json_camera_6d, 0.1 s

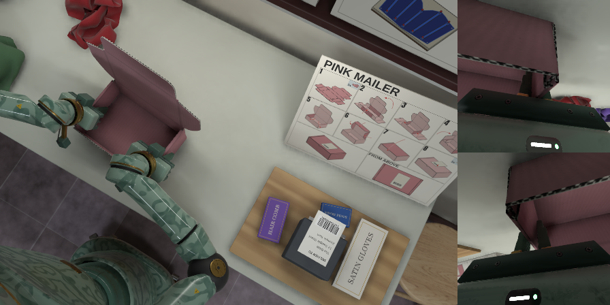R -168 5 1127, 29 -18 94, -81 -58 14, 14. L -361 -124 1182, 29 -16 94, -81 -57 15, 9. Base. Camera 1135, -1 -24 -97
{"right": {"position": [-0.168, 0.005, 1.127], "rotation": [-0.517, 0.797, 0.313, -0.806, -0.576, 0.137], "gripper": 0.014}, "left": {"position": [-0.361, -0.124, 1.182], "rotation": [-0.515, 0.804, 0.295, -0.807, -0.572, 0.149], "gripper": 0.009}, "base": [0.000, 0.000, 0.000]}

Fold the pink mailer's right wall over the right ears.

{"right": {"position": [-0.167, 0.006, 1.130], "rotation": [-0.517, 0.797, 0.312, -0.806, -0.576, 0.137], "gripper": 0.008}, "left": {"position": [-0.361, -0.123, 1.185], "rotation": [-0.516, 0.801, 0.303, -0.805, -0.575, 0.149], "gripper": 0.007}, "base": [0.000, 0.000, 0.000]}
